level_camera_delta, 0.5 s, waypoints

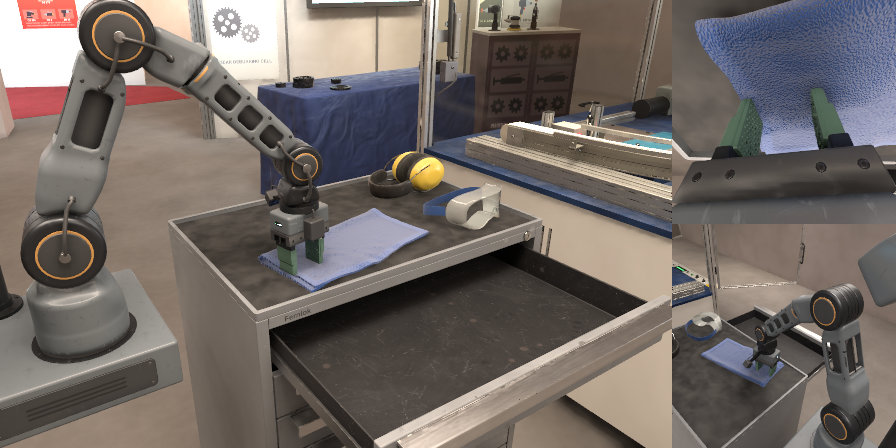R -72 473 931, 0 100 0, 71 0 71, 52. Camera 1452, -1 40 92, 100 2 0

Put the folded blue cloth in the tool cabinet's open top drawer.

R499503500500500500490
